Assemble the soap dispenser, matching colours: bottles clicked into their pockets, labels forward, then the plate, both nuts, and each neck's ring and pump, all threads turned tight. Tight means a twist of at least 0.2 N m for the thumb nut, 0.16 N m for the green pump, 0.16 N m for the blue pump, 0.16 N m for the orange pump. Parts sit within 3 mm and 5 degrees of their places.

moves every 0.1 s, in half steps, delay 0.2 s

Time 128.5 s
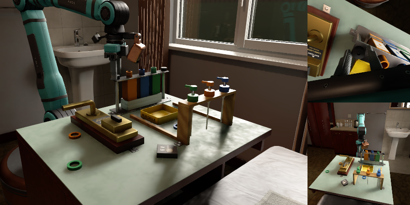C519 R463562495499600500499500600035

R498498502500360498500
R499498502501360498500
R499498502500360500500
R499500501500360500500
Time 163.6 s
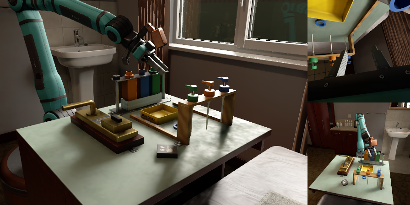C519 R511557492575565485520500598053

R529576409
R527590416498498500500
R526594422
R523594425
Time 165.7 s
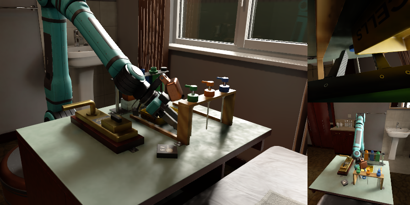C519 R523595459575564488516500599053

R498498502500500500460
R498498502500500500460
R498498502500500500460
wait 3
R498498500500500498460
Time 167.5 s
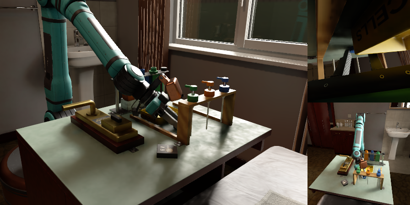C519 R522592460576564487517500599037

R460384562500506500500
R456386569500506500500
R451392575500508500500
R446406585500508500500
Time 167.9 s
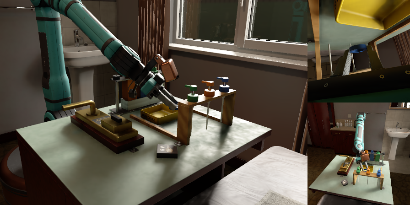C519 R517574468575564485520500598037

R439422595500510500500
R434442606500510500500
R429454612500510500500
R427464616500510500500
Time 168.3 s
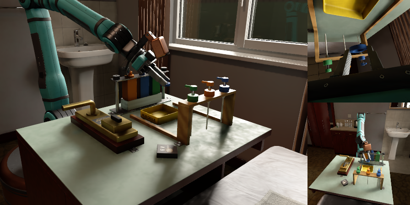C519 R508559483575564481525500597037

R427470616500512500500
R432480610500512500500
R438490597500510500500
R455502572
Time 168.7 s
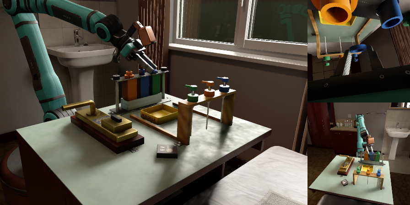C519 R496554502573564476531501595037

R470510547502504499500
R485510524
hold
hold
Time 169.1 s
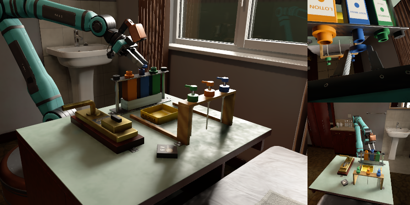C519 R488554514572563473535500594037

hold
R500502500501500502500
R500504500
R500508500
R501510502501500502500
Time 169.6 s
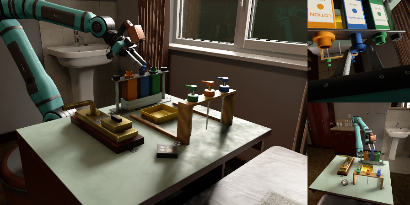C519 R488555515572564473535500594037

R501512502
R501510502
R500506500
hold
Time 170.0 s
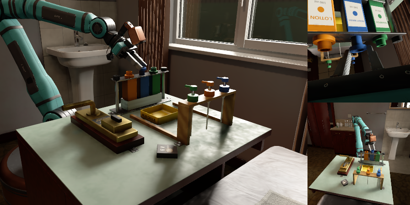C519 R488556515571565473535500594037

hold
hold
R501504502
R501510502
R500518500
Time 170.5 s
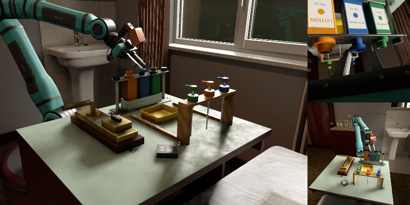C519 R488557514571565473535500594037

R498520501
R498518501
R501512502
hold
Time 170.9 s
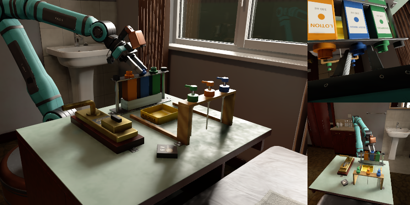C519 R488560514571565473535500594037

hold
hold
R500500500500500500513
hold
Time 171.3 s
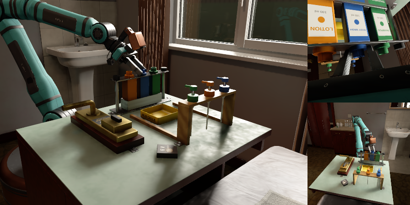C519 R488561515572565473535500594037

hold
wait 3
R500486500
R503472497501500502500
R515454484503500507500
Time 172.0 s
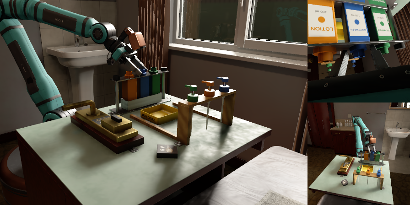C519 R488561514572564473535500594050

R530450467505498513500
R553460442508498522500
R569476423510498528500
R581488408512500534500
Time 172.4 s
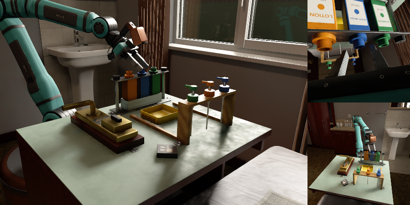C519 R491554511569568475535500594050

R584494403513500536500
R585496401513500536500
R583494402510498535500
R582494402510498535500
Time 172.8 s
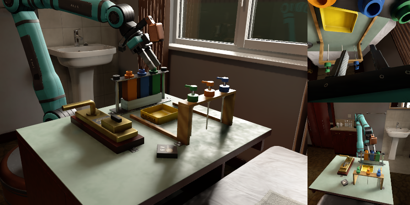C519 R504552496554582481534500594050

R583492404511498536500
R582492403513500536500
R583492403513500536500
R581492404512500534500
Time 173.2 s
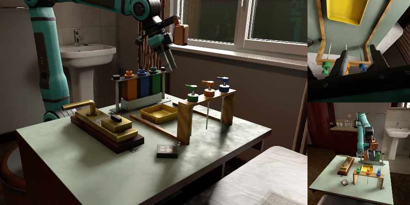C519 R519551479536593487533500594050

R579492405512500534500
R577490405512500534500
R573490411511498532500
R558492431509498526500
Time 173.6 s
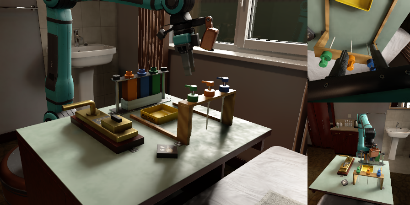C519 R533550463516599495533500594050

R541494452505500520500
R521494474501500510500
hold
hold
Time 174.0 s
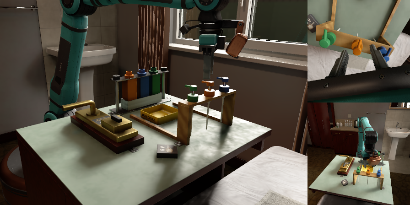C519 R543549451501600500533500595050

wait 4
R497496499
hold
hold
hold
R496508501
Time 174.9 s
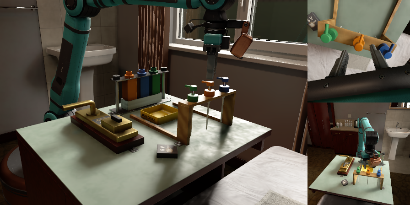C519 R543549450500600500532500595050

R496520501
R496538501
R497552499
R497560499
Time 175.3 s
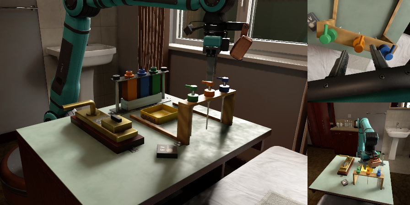C519 R543552450500600500532500595050

R497558499
R496544501
R496528501
hold
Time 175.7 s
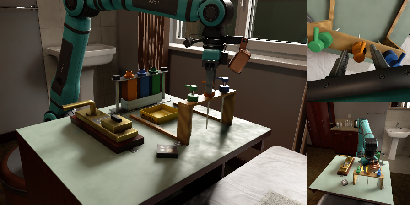C519 R543562450500600500532500595050

hold
hold
R498498501502500499460
R498498501502500499460
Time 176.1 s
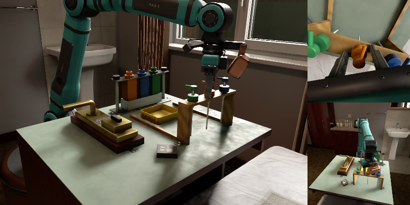C519 R543564450500600500532500595050

R498498501500500500465
hold
hold
hold
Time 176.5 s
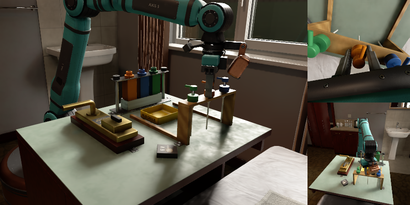C519 R543564450500600500532500595032

R498480501
R498460501
R498424501
R498396501
R497372499
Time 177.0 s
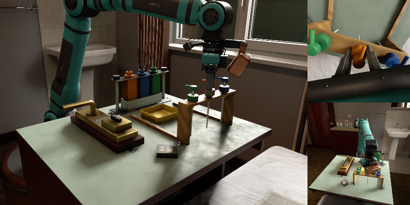C519 R543561450500600500532500595032

R496362501
R491362505
R481372513
R460398531
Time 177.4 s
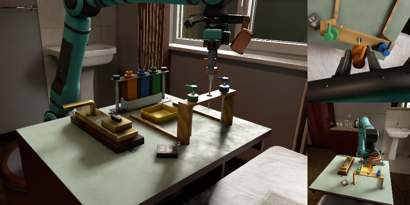C519 R543540450500600500532500595032

R435426550
R411454568
R396470580
R387480585
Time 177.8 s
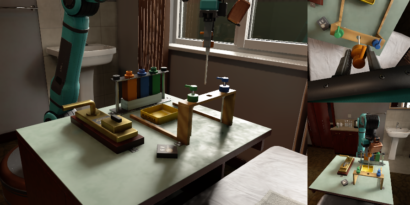C519 R536524456500600500532500595032

R386484588
R384484588
R387486589
R385484590
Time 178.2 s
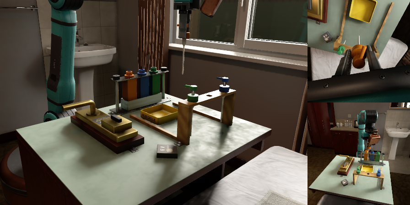C519 R518521470500600500532500595032

R386484588
R384484588
R386486588
R388490587
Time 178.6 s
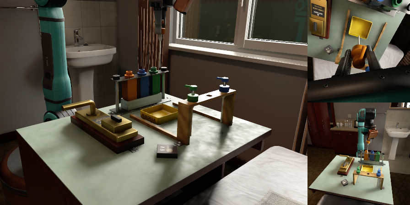C519 R499518485500600500532500595032

R395498582
R413520568
R435546552
R462576530
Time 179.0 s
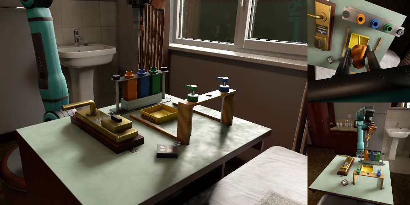C519 R481517499500600500532500595032

R482596515
R493608504
R497612503
R497610503
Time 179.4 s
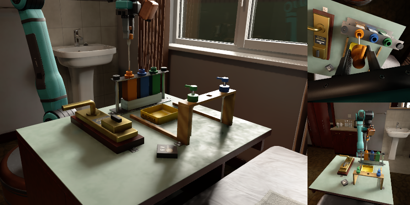C519 R474531504500600500532500595032

R497604503
R498582501
R498558501
R498530501
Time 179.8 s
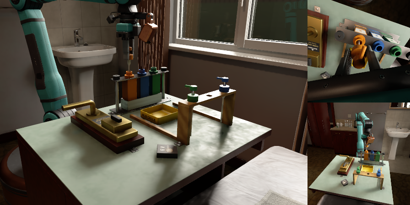C519 R474549504500600500532500595032

hold
hold
hold
R499502503
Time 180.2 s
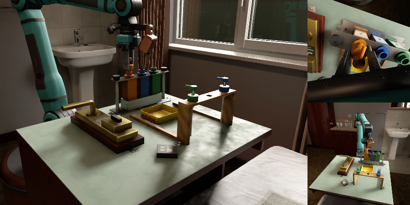C519 R474555504500600500532500595032

R501506502
R501514502500498500500
R499520503
R498520501
R498516501
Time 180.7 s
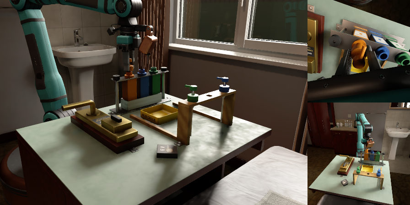C519 R474557504500600500532500595032

R498508501
hold
hold
R498504501500544500500
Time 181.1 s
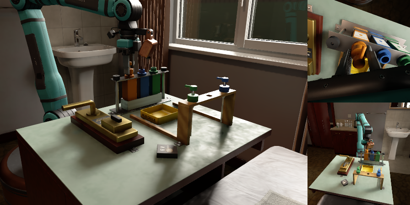C519 R474559505500600500532500595032

R498504501500588500500
R498504501500620500500
R498504501500630500500
R498504501500632500500
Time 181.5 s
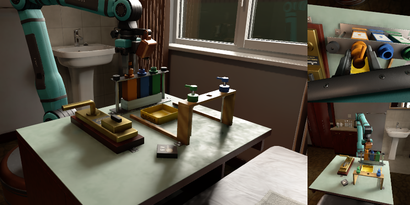C519 R474559505500600500565500576032

R499504502500634500500
R500504500500634500500
R498504499500634500500
R498504500500634500500
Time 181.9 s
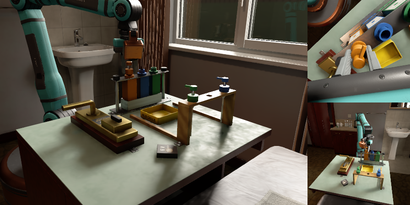C519 R474559505500600500600500509032

R498504500500634500500
R498504501500634500500
R498504501500634500500
R497504500500634500500
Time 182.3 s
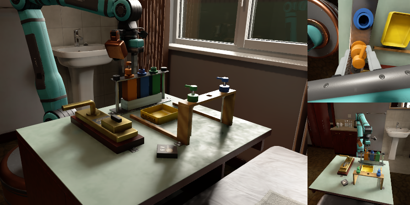C519 R474559505501600500577500437032

R497504500500634500500
R497504501500634500500
R497504501499628502500
R498504500500592500500
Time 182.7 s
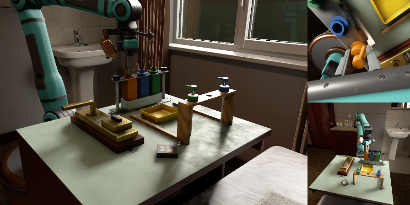C519 R474559505501600500511500401032

hold
hold
hold
hold
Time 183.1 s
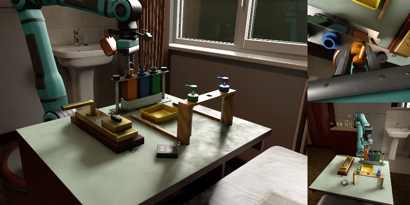C519 R474560504501600500471500404032

R496504501500502500511
hold
hold
hold
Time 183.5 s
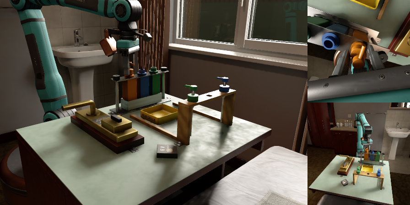C519 R474560504501600500471500404043

R499488503
R500450500
R500412500500492500500
R500416500500454500500
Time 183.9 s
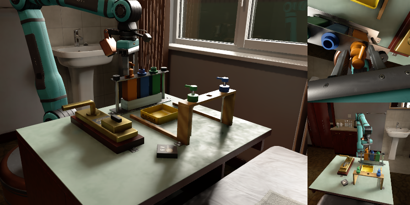C519 R474558504500600500470500404043

R499450502500410500500
R499482502500376500500
R498496502500362500500
R498498502500358500500
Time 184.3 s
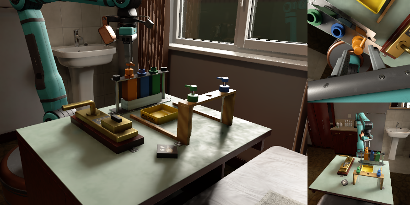C519 R474548504500600500511500401043

R499498502500358500500
R499498502498358499500
R499498501499360499500
R498498501499360498500
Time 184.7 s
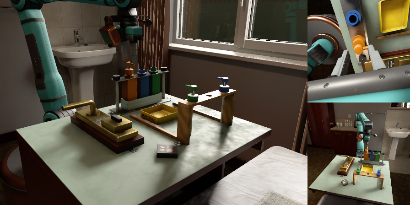C519 R474548505500600500581500441043

R498498501500360500500
R498498500500358500500
R498498500500358500500
R498498502500358498500
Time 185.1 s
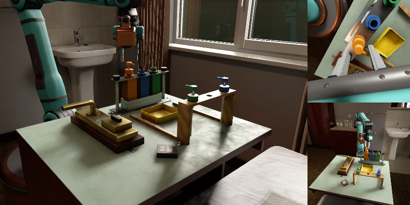C519 R474548504500600500598500519043

R497498501501360498500
R499498502501360498500
R499498501500360500500
R498498501500358500500
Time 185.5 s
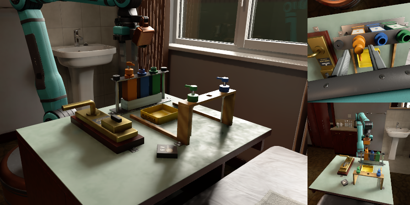C519 R474548504500600500552500585043

R498498501500358500500
R498498500500358500500
R498498500500360500500
R498498501500360500500
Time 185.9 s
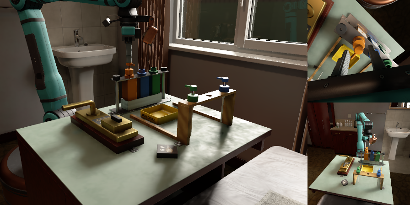C519 R474548504500600500472500596043

R499498502500358500500
R499498502500358500500
R498500501500358500500
R498498501501360502500
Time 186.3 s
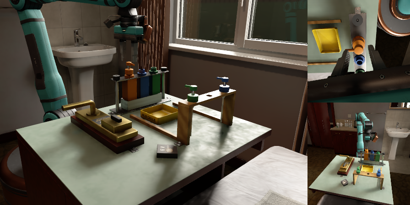C519 R474548505500600499410500544043

R498498500500360502500
R500498500500360500500
R498506500500366500500
R497544501500404500500
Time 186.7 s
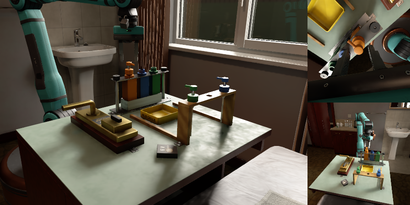C519 R474548504500600499407500464043

R499580502
R499574502500482500500
R499542501
hold
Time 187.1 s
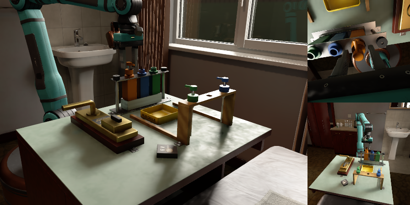C519 R474558504500600499430500429043

R499500501500500500460
R499498501500500500460
R499498501500500500463
hold
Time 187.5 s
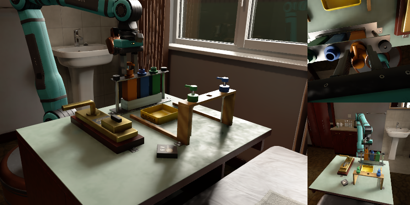C519 R474560504500600500430500429032

R499498501500508500500
R499498501500546500500
R499498501500590500500
R499498501500624500500
R497498501500638500500
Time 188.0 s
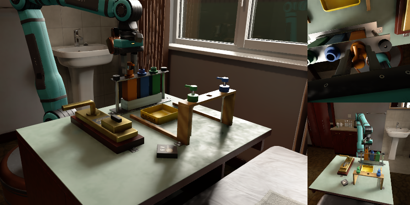C519 R474560504500600499421500439032

R497498501500640500500
R498498500500642500500
R498498500500642500500
R498500500500642500500
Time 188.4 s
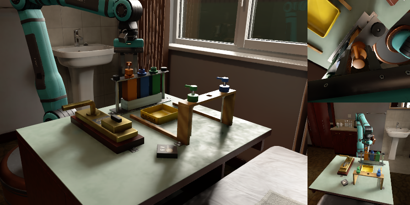C519 R474560504500600500401500513032

R498500501500640500500
R498498501500640500500
R499498502500642500500
R499500502500642500500
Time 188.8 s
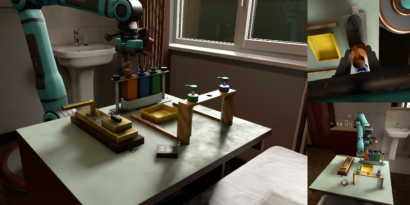C519 R474560504500600500443500582032

R499500502500642500500
R498500500500640500500
R498500500500640500500
R498500501500642500500
